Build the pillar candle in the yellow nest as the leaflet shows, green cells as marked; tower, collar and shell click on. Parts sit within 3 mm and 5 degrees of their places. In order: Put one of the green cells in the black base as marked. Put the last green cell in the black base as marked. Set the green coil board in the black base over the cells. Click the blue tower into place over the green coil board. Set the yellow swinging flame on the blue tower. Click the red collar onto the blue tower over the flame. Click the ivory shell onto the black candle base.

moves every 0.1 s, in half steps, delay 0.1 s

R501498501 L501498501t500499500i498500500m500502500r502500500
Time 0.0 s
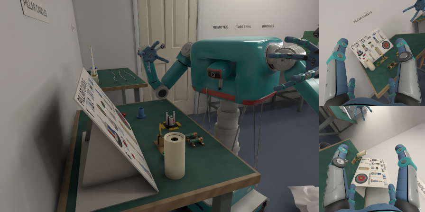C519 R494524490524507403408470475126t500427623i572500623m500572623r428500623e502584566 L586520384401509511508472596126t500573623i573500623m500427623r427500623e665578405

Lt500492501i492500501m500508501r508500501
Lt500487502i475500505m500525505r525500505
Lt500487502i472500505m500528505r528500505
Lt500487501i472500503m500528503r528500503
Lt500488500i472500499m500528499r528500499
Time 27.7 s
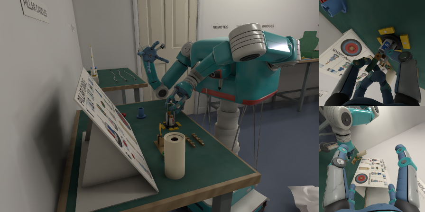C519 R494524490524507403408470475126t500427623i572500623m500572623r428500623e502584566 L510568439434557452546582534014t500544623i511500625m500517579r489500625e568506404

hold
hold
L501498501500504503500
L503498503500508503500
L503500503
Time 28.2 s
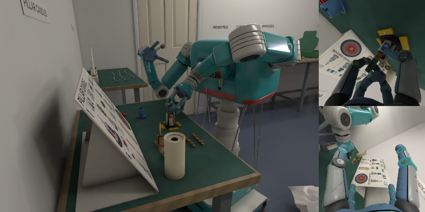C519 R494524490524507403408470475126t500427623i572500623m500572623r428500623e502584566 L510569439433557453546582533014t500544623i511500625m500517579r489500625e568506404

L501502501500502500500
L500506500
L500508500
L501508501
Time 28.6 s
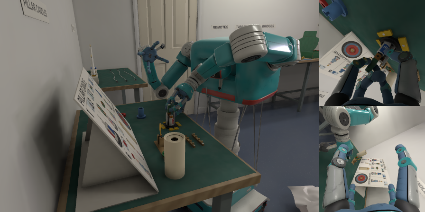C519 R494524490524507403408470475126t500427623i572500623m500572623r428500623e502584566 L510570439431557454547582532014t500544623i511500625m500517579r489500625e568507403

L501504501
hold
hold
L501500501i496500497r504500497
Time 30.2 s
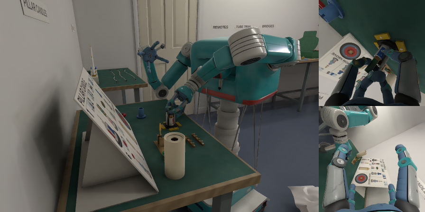C519 R494524490524507403408470475126t500427623i572500623m500572623r428500623e502584566 L510573439431557454547582532014t500544623i511500624m500517579r490500622e568508404

Li508500500r491500500
Li501500500r498500501
Li497500500r502500501
hold
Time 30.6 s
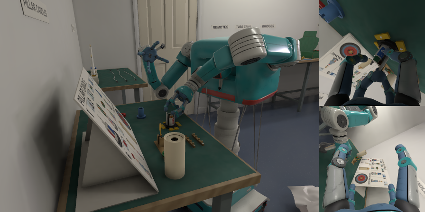C519 R494524490524507403408470475126t500427623i572500623m500572623r428500623e502584566 L510573439431557454547582532014t500544623i522500623m500517579r478500622e568508404

Lr503500501
hold
hold
L501488501t500492500i501500500m500468542r499500500
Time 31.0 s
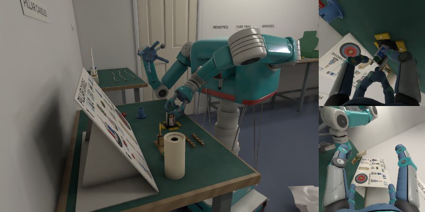C519 R494524490524507403408470475126t500427623i572500623m500572623r428500623e502584566 L510573439431557454547582532014t500545623i518500623m500517579r481500623e568508404

L501478501t500489500m500463544r499500500
L501462501t500489500
L501450499501500501500t500488500
L502444493506496503500t500488500
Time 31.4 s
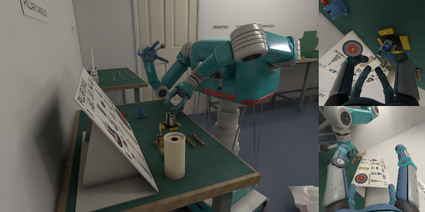C519 R494524490524507403408470475126t500427623i572500623m500572623r428500623e502584566 L510567439431556454546583532035t500534623i519500623m500486621r480500623e569505403

L501444483513490502500t500488500
L497446462527480505500t500496498i493500497m500506497r507500497
L497452440542468510500t500485492i475500486m500524486r525500486
L495464423555458512500t500496498i495500498m500504498r505500498
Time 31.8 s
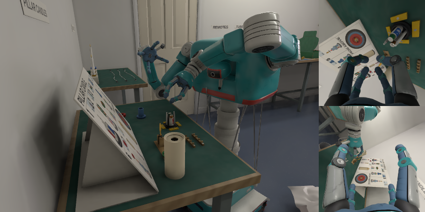C519 R494524490524507403408470475126t500427623i572500623m500572623r428500623e502584566 L509555433434561456539578550026t500523622i517500622m500483622r483500622e575499398

L494474413560450512500t500486495i485500492m500514493r515500492
L492488409560446512500t500483491i481500485m500520485r520500485
L494500411559442511500t500506503i509500504m500492504r491500504
L494514411556440508500t500510506i514500507m500487506r486500507
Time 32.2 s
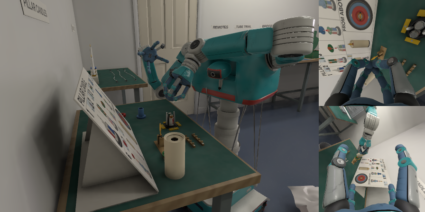C519 R494524490524507403408470475126t500427623i572500623m500572623r428500623e502584566 L508552413444574463505547588002t500509617i505500616m500493617r495500617e589502386

L491526410555438506500r486500506
L492536412551438505500m500492503
L493544416547438503500i504500501r496500501
L494550426540442502500
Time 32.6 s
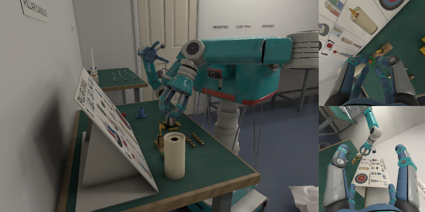C519 R494524490524507403408470475126t500427623i572500623m500572623r428500623e502584566 L507559393456585472459508591025t500520623i518500623m500481623r482500623e596510381

L494552435533450500500
L496540452524464500500
L500524470514476501500
L499510487506488500500
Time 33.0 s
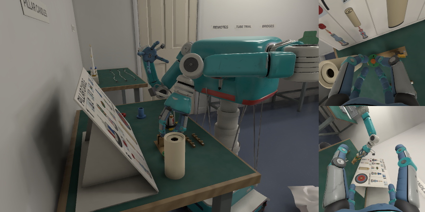C519 R494524490524507403408470475126t500427623i572500623m500572623r428500623e502584566 L506570380464591479431489571026t500520623i519500623m500481623r481500623e596518380

hold
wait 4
L501496501
hold
hold
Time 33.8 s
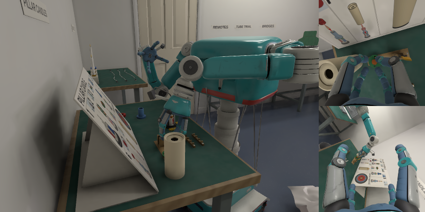C519 R494524490524507403408470475126t500427623i572500623m500572623r428500623e502584566 L506571379464591479429488569026t500520623i519500623m500481623r481500623e596519380

L501504499505500487500
L501512499509500475500
L499522499516500464500
L497530497520500457500
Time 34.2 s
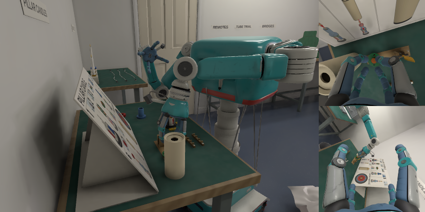C519 R494524490524507403408470475126t500427623i572500623m500572623r428500623e502584566 L506573379477596484427494568026t500520623i520500623m500481623r481500623e592519382

L499534501517500462500
L500532503511500476500
L501524499503500489500
L501518499
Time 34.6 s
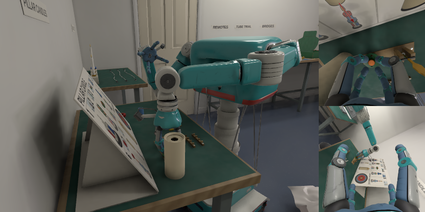C519 R494524490524507403408470475126t500427623i572500623m500572623r428500623e502584566 L506581379500600495427504568026t500520623i520500623m500481623r481500623e578522392

hold
L501500501
hold
hold
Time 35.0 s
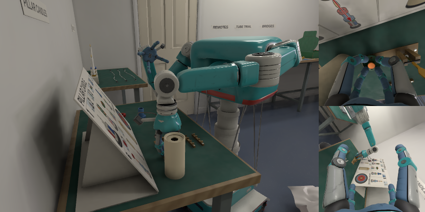C519 R494524490524507403408470475126t500427623i572500623m500572623r428500623e502584566 L506583379501600495427504568026t500520623i520500623m500481623r481500623e577524393

hold
L504498499
L506500497
hold
hold
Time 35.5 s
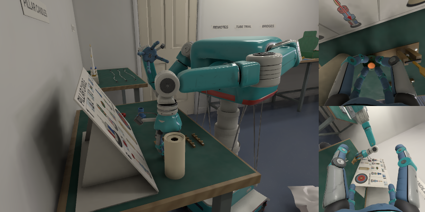C519 R494524490524507403408470475126t500427623i572500623m500572623r428500623e502584566 L507583378501600495427504568026t500520623i519500623m500481623r481500623e577524393

hold
L503498500t500495500i495500500m500505500r504500500
hold
Lt500499500i495500500r504500500
Li495500500m500500499r504500501
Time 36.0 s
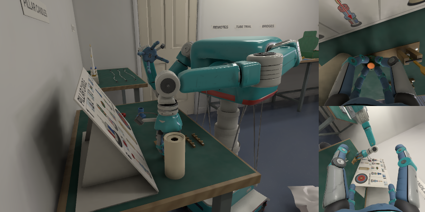C519 R494524490524507403408470475126t500427623i572500623m500572623r428500623e502584566 L507583378501600495427504568022t500518624i517500623m500482623r483500623e577524393

Lt500501499i495500500m500500499r504500500
L501500501501500501500i495500500r505500500
Lt500495498i494500497m500507498r505500497
Lt500490496i487500492m500514494r512500493
